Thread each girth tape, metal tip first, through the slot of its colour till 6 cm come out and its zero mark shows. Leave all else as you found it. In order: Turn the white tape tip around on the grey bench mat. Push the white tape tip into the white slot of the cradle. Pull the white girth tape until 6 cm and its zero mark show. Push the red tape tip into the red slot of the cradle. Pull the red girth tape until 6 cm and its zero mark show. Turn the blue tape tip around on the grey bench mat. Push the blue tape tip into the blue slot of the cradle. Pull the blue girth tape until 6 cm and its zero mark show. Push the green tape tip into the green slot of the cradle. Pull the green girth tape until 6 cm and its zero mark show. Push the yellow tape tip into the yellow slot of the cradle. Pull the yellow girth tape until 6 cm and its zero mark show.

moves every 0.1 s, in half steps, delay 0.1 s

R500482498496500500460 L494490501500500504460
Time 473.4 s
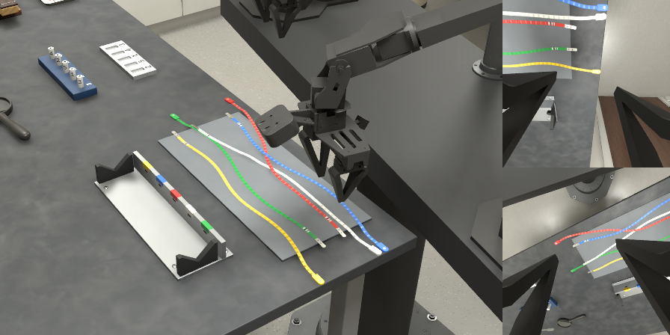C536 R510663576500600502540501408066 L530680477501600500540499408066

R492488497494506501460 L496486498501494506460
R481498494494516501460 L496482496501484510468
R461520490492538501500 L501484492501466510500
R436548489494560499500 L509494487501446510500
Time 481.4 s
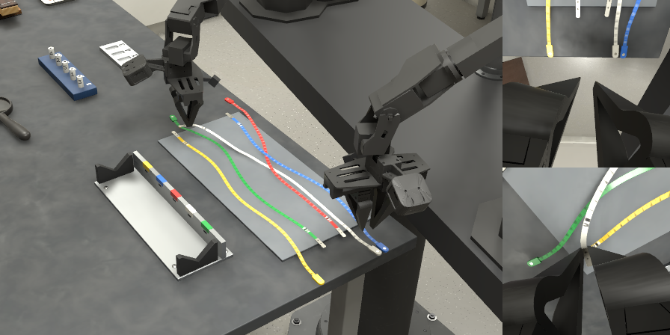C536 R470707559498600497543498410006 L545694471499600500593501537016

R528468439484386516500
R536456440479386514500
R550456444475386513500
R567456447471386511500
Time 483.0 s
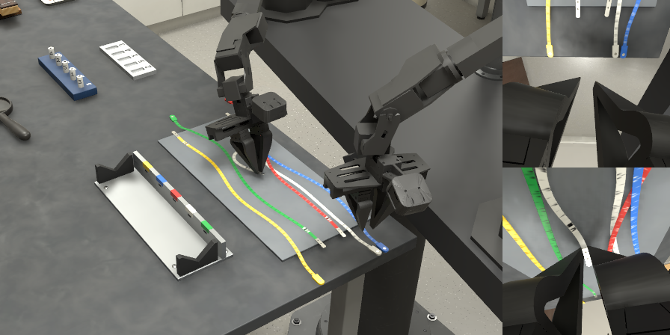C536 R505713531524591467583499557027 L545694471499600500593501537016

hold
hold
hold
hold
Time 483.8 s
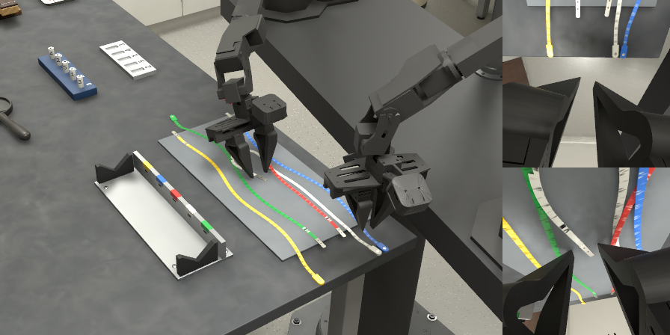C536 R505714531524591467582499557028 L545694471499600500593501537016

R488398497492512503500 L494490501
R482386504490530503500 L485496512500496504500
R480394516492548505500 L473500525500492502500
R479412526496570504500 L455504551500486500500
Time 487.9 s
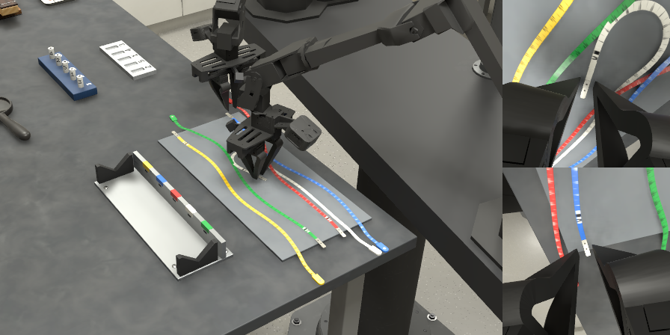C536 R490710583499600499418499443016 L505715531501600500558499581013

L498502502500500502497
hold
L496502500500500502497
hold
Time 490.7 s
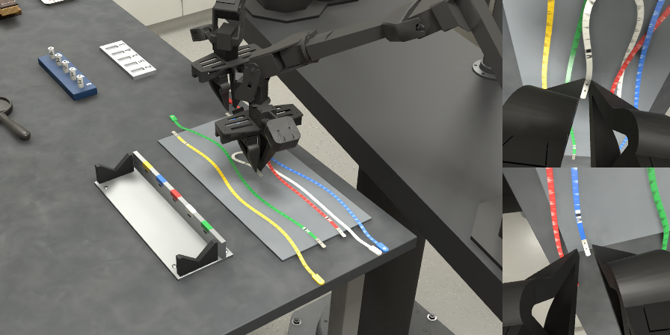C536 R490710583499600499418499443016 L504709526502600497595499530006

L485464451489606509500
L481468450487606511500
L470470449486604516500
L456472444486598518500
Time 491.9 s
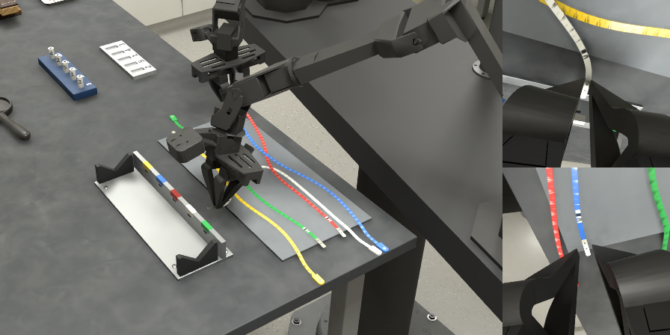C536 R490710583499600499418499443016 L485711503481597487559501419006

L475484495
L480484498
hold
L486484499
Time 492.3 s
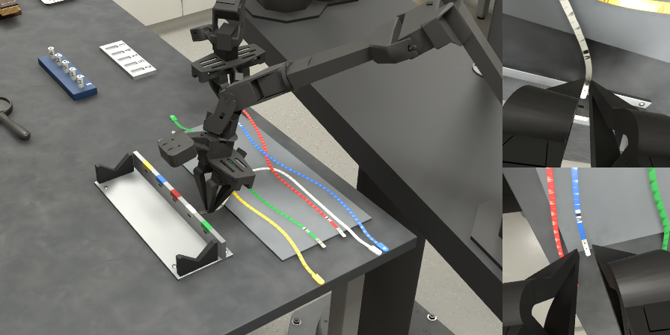C536 R490710583499600499418499443016 L482712502480597487559501419006

hold
hold
L483482496
L481482492500500502500
L479480490
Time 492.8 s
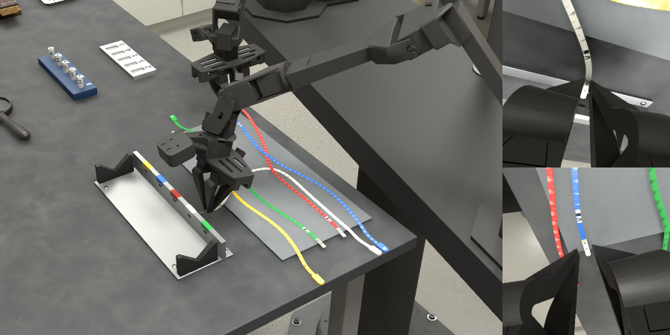C536 R490710583499600499418499443016 L482711501480597487559501419006

L479480488
L479480490
L479480492
L479482494
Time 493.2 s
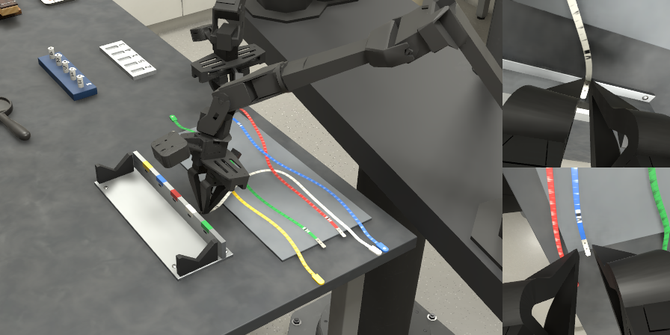C536 R490710583499600499418499443016 L480711500481597487559500419006

L479482496
L481482496
L484482498
hold
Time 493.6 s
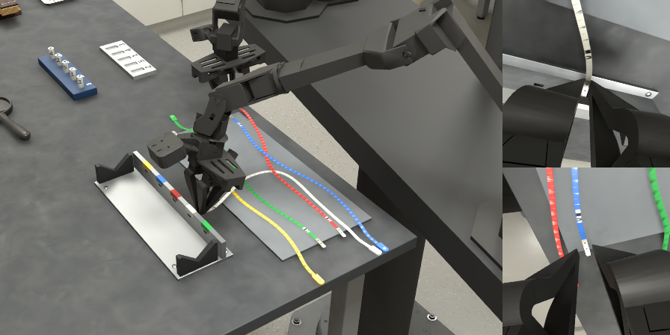C536 R490710583500600499418499443016 L479711499481597487559500419006

hold
L486482498
L483480496
L481480494
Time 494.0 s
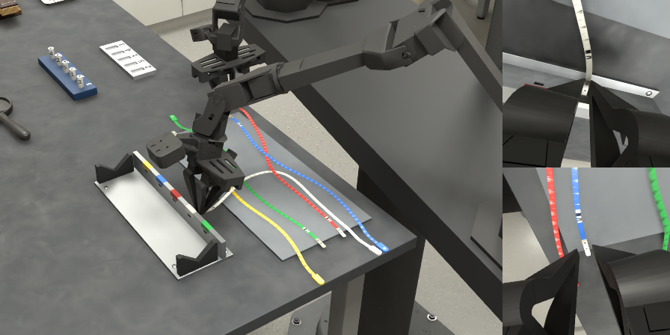C536 R490710583500600499418499443016 L479710499481597487559500419006

L481480494
L481480496
hold
hold
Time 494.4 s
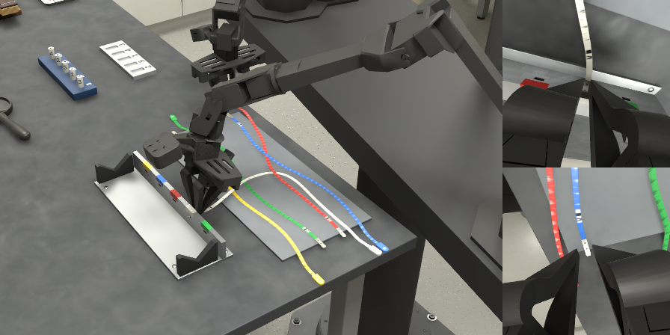C536 R490710583500600499418499443016 L478710498481597487559500419006

hold
L490478501501500506500
hold
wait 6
L490478501501500506519
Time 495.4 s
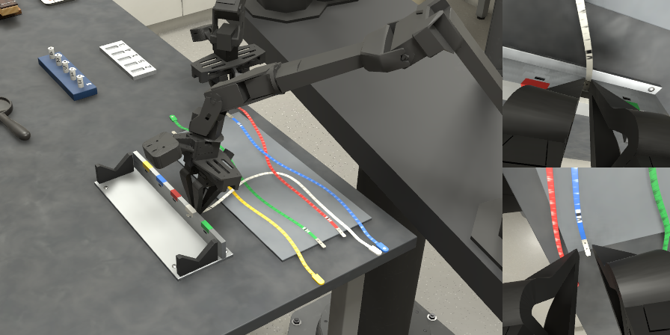C536 R490710583500600499418499443016 L478710498481597487559500419006

hold
hold
hold
hold
hold
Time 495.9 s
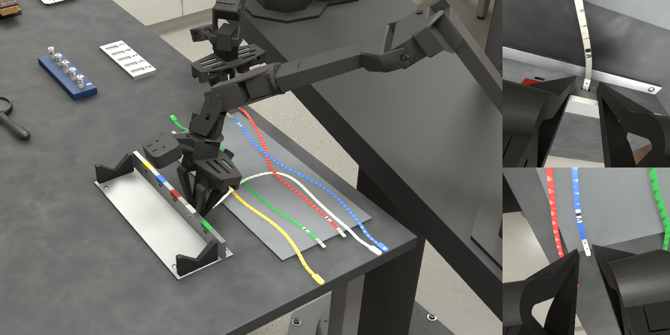C536 R490710583500600499418499443016 L478710498481597487559500419025

L493476507
L497476512503498508500
L509482523503488508500
L518488532501480506500
L522494536500474504500
L520496532498476502500
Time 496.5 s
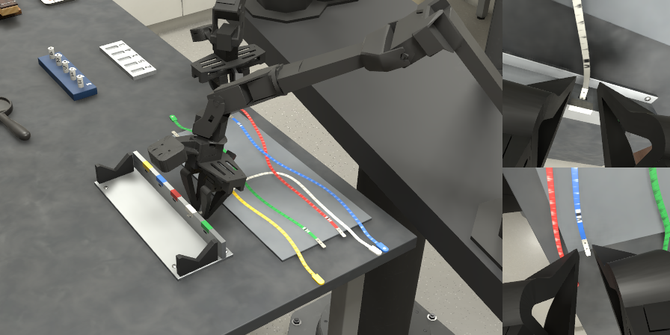C536 R490710583500600499418499443016 L480712501482597485566501425025

L514496521
L505494508498492500500
hold
hold
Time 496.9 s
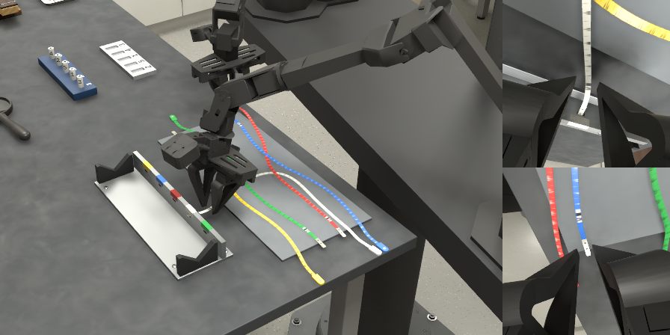C536 R490710583500600499418499443016 L483713504484597483572500431025

L496490500500498502475
L494488501
hold
hold
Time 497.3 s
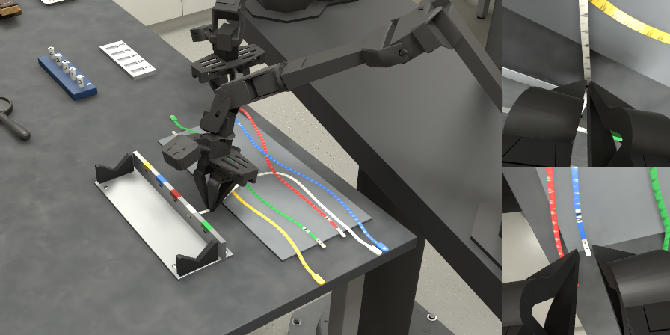C536 R490710583500600499418499443016 L483714504485597483573499431000

L494486501500504504500
L498472498503520506500
L502460496503536510500
L500452496503534512500
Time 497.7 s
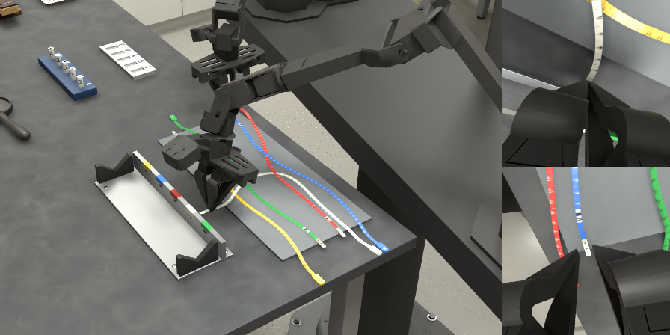C536 R490710583500600499418499443016 L484715504485598484568498427000

L490446497
L481460494503506510500
L473472489503502506500
L459472478
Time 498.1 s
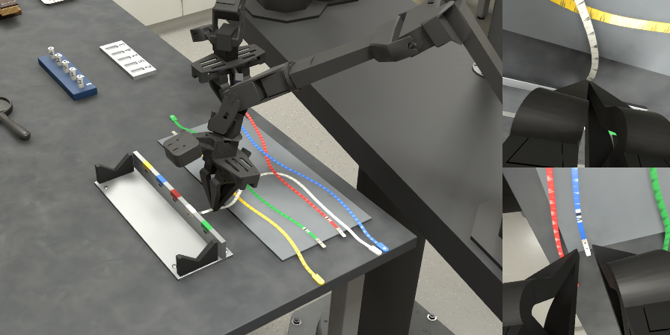C536 R490710583500600499418499443016 L485713503481597486559500419000

L449472471
L453478473
L462478480
L473480491
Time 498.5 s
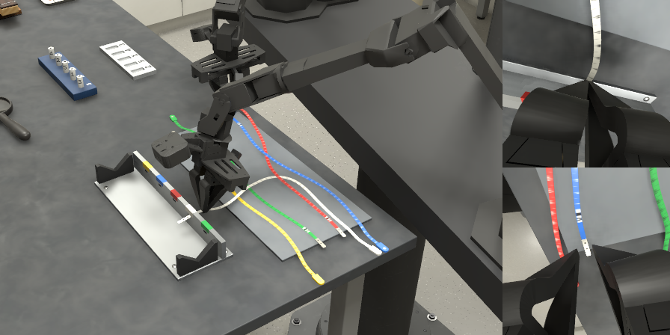C536 R490710583500600499418499443016 L479711499481597487559501419000

L482482498500500504524
hold
hold
hold
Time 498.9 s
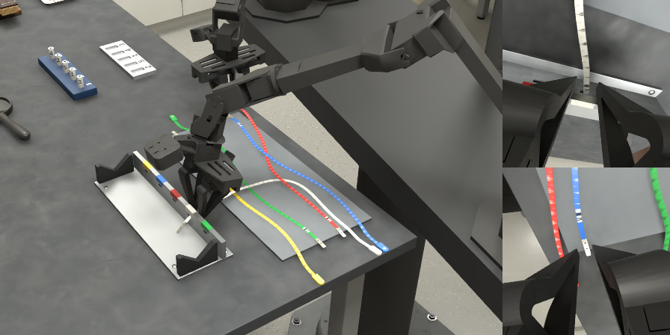C536 R490710583500600499418499443016 L478711498481597487559501419024

hold
hold
hold
hold
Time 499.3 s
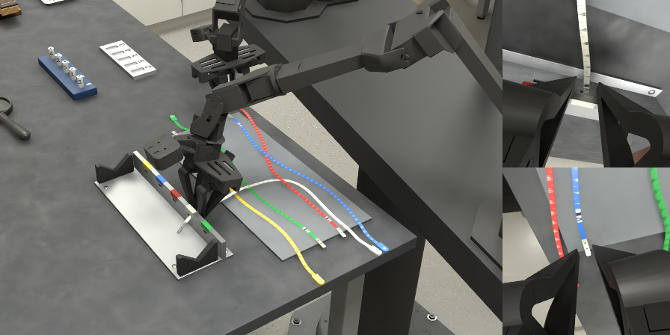C536 R490710583500600499418499443016 L478711498481597487559501419024

hold
L497476510501492506500
L506472519501482506500
L515472531501474506500
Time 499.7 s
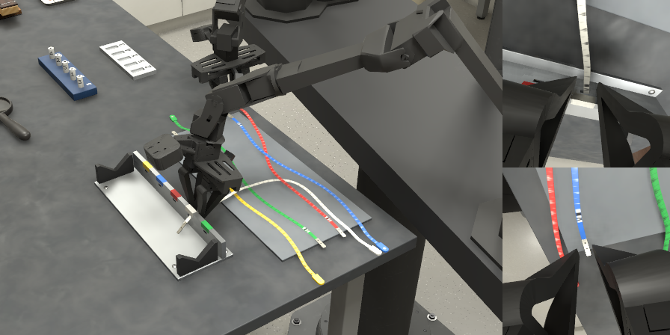C536 R490710583500600499418499443016 L478711498481597486561501421024

L520474536500474504476
L513470531501482506500
hold
hold
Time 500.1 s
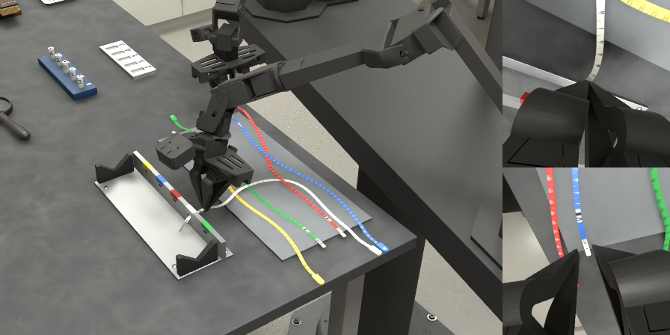C536 R490710583500600499418499443016 L482712503484597484571500430000

L492462501501502508500
L496464496503518508500
L499464494503534510500
L497464494503534510500
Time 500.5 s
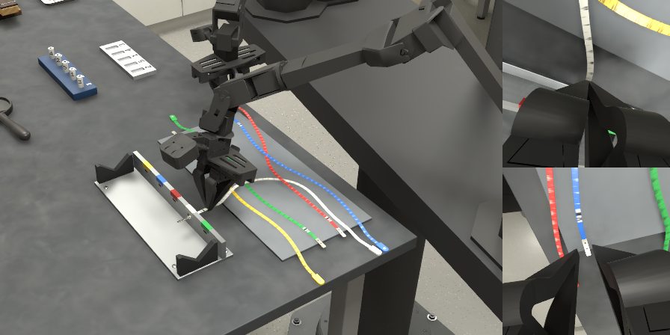C536 R490710583500600499418499443016 L483713502483597485566499425000

L494466499
L486472498503506508500
L477476492503502506500
L466476485
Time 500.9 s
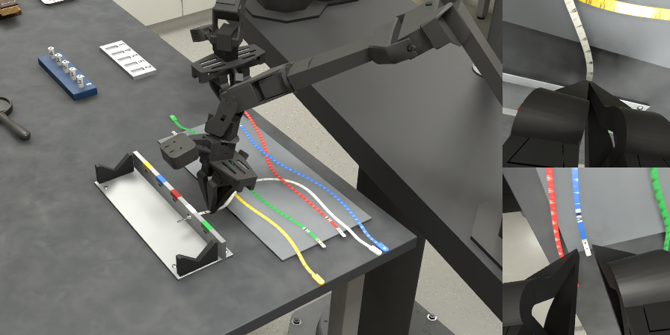C536 R490710583500600499418499443016 L484713502481597487559500419000

L456474481
L457478478
L466480484
L475480491
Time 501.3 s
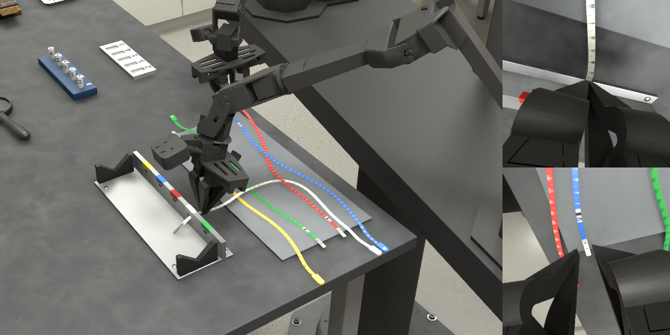C536 R490711583500600499418499443016 L479711499481597487558501419000

L482482498500500504524
hold
hold
hold
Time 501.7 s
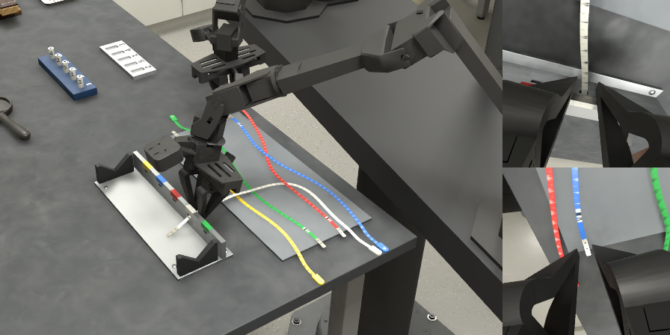C536 R490711583500600499418499443016 L478711498481597487559501419024

hold
hold
hold
L497476510501494506500
L506470519501488506500
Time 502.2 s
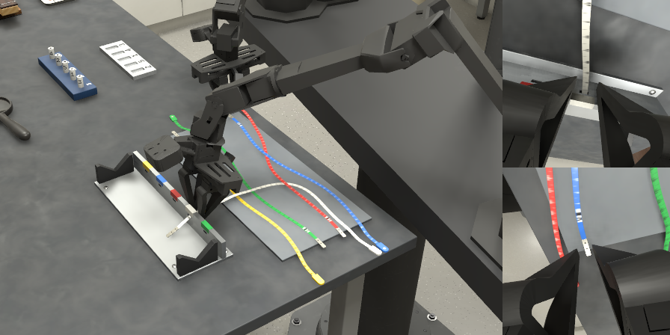C536 R490711583500600499418499443016 L478711498481597487559501419024

L515470531501484506500
L520468538500484504500
L512462533501490506476
hold
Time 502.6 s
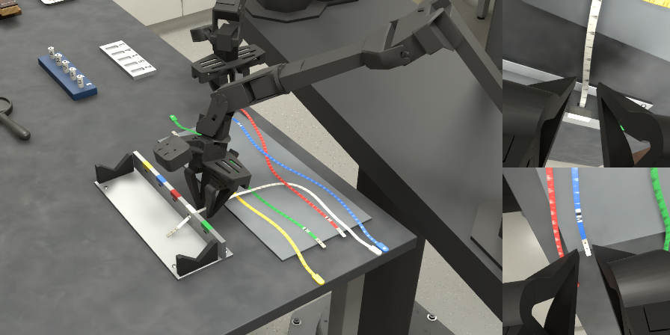C536 R490711583500600499418499443016 L482713503483597485567500425022

hold
hold
L494462499503506508500
L499464494503516510500
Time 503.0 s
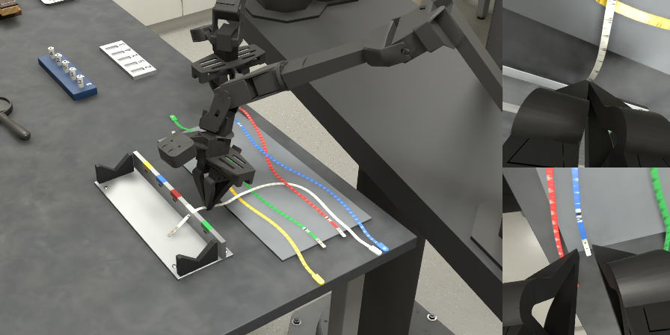C536 R490711583500600499418499443016 L483713503484597485566499425000

L499466494503522510500
hold
L487468493
L479474492503502506500
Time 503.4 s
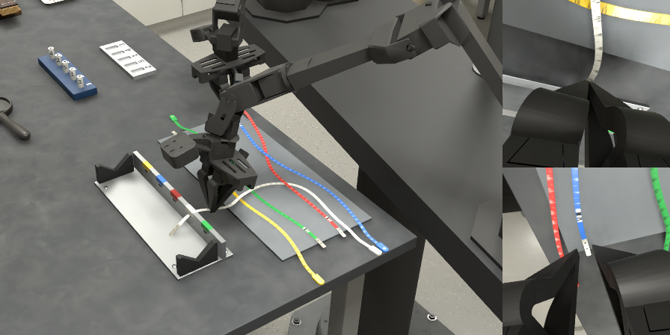C536 R490711583500600499418499443016 L484713502482597487559500419000

L470474485
L458474480
L455478479
L462480480500498504500
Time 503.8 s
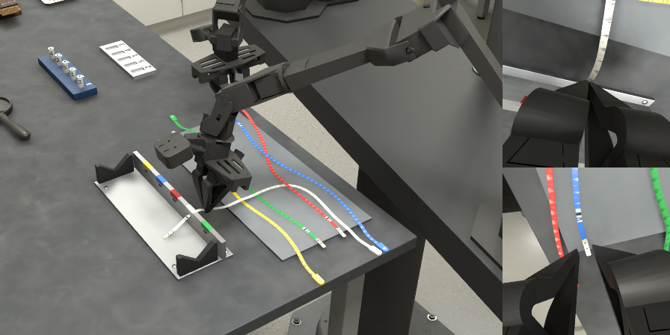C536 R490711583500600499418499443016 L480712500481597487558501419000

L472480487
hold
L486482499500500504524
hold
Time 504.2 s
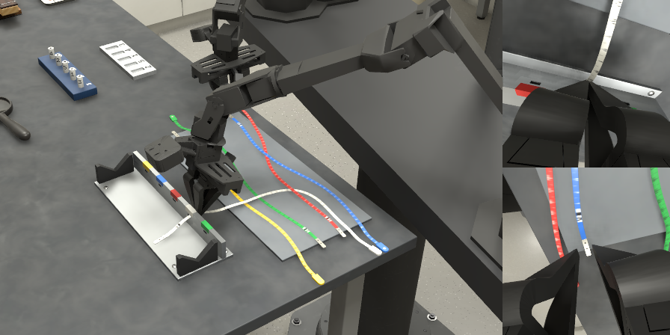C536 R490711583500600499418499443016 L478711498481597487559501419011

hold
hold
hold
hold
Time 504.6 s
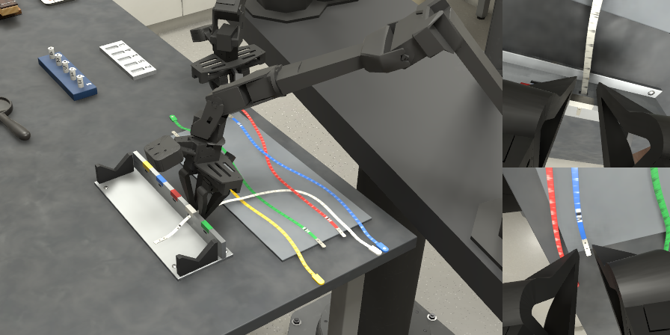C536 R490711583500600499418499443016 L478711498481597487559500419024

hold
hold
hold
hold
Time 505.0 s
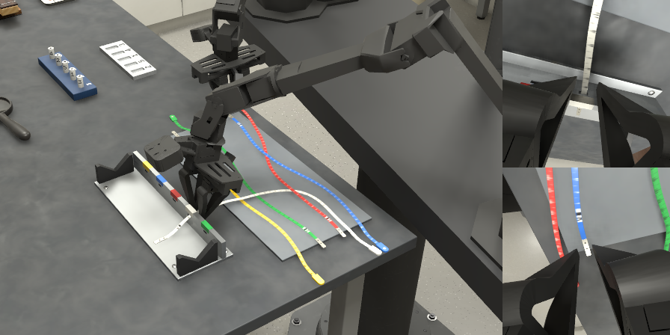C536 R490711583500600499418499443016 L478711498481597487559500419024

L492468505503500506500
L499452506503496506492
L513438509503488506500
L533426507504476504500
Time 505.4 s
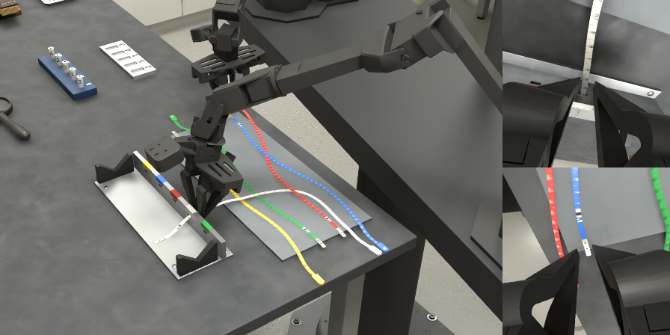C536 R490711583500600499418499443016 L479711498483598487561500421016

L559422504506456501500
L586432499510438499500
L612446492514418499500
L626458491516408498500
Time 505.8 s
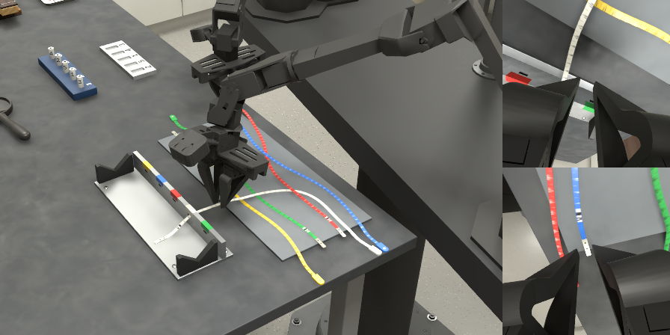C536 R490711583500600499418499443016 L492705498490598486583501444016

L636468490518400498500
L638474491518398500500
L638478491518398502500
L636482490519400504500
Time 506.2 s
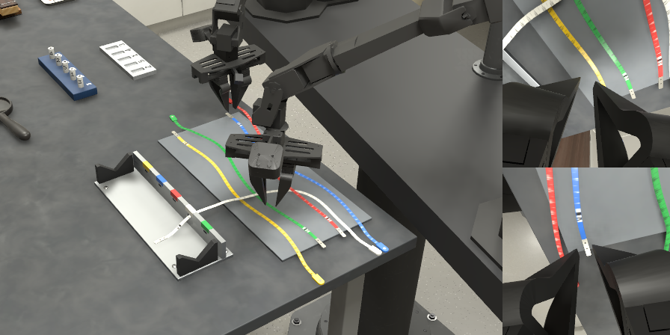C536 R490711583500600499418499443016 L515703496500600491600500499016

L622492489517410506500
L606504491515424506500
L582522493511446505500
L558536496506466503500
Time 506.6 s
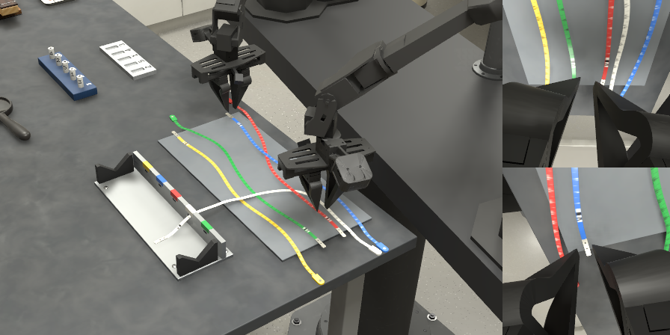C536 R490711583500600499418499443016 L533705494502600499590499544016

L534534496504482502500
L516522498
L506512499
hold
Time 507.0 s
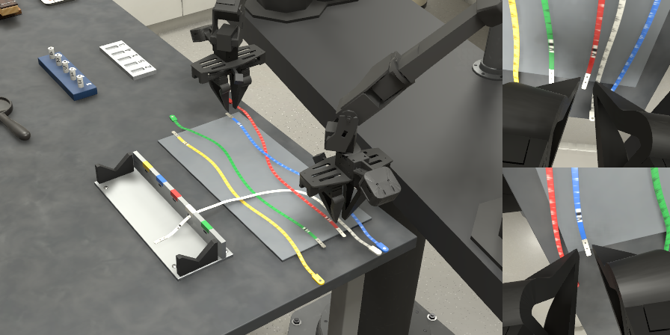C536 R490711583500600499418499443016 L538710494501600501587499550016

L500502498500498502500
hold
hold
L500506500500500502500
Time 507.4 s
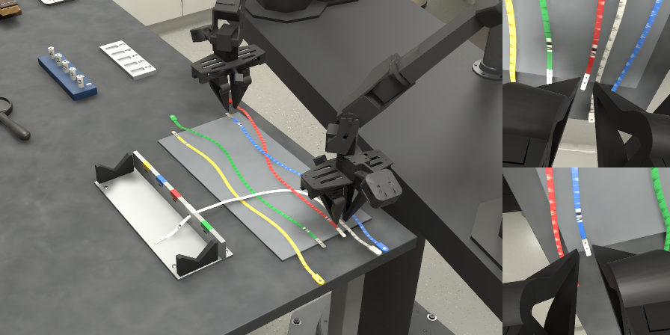C536 R490711583500600500418499443016 L538711494501600501586499550016

L498514500500504502500
L498522500
L498524500
L500520500
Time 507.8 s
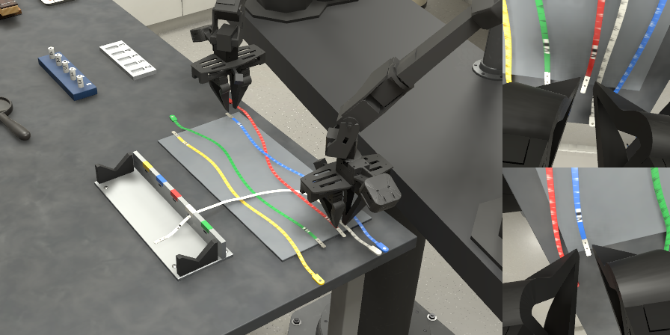C536 R490711583500600500418499443016 L538713494501600501587499549016

L500514500
L500508500
hold
L500502500500502502497
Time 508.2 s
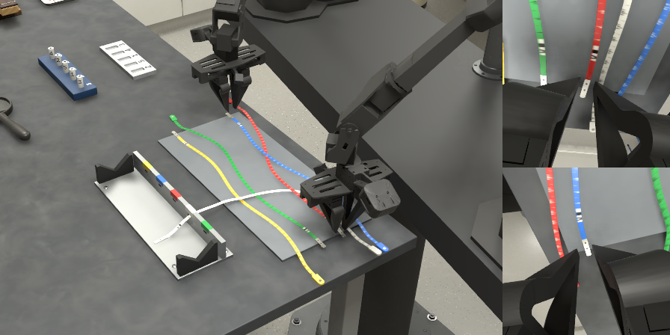C536 R490711583500600500418499443016 L538715494501600501587499549016

hold
L498502500500502502497
hold
L496502498500500502497
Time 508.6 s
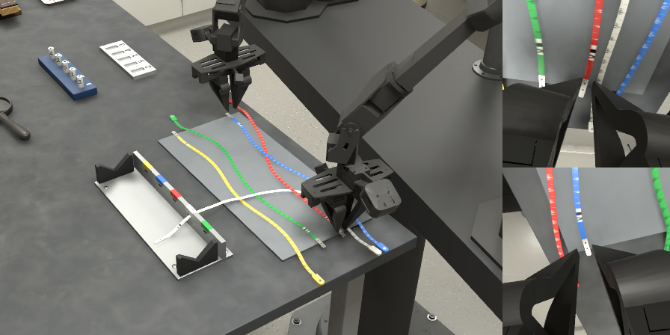C536 R490711583500600500418499443016 L538715494501600501587499549012

hold
L494502499500500502497
hold
L496502496500500502497
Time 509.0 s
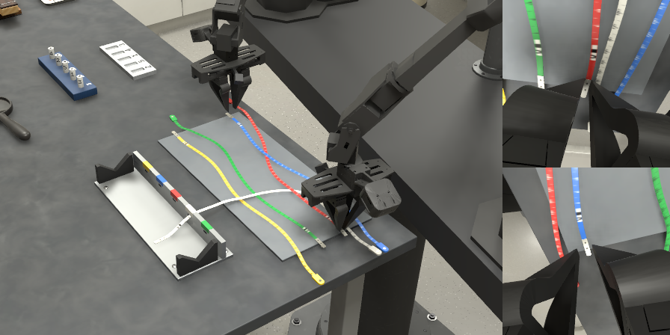C536 R490711583500600500418499443016 L538715494500600501587499548006

hold
hold
L498502498500500500507
hold
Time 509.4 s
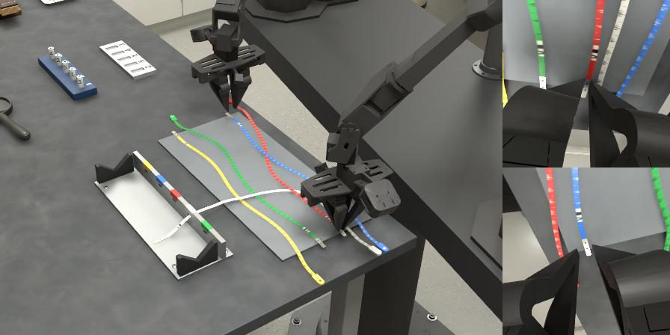C536 R490711583500600500418499443016 L538715494500600501588500548006

hold
hold
hold
hold
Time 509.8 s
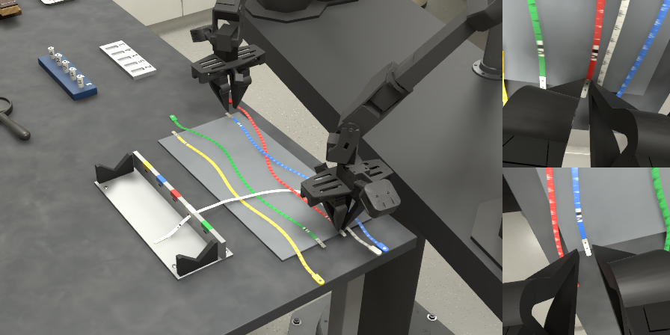C536 R490711583500600500418499443016 L538715494500600501588500548006

hold
L498502498500500500509
hold
hold
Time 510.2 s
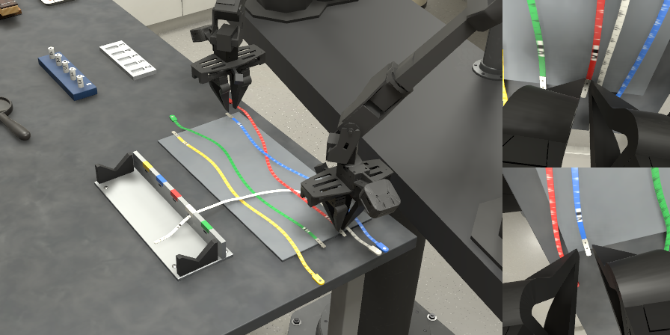C536 R490711583500600500418499443016 L538715494500600501588500548006

L500502498500500500509
hold
L498498498
L492486501500500504500
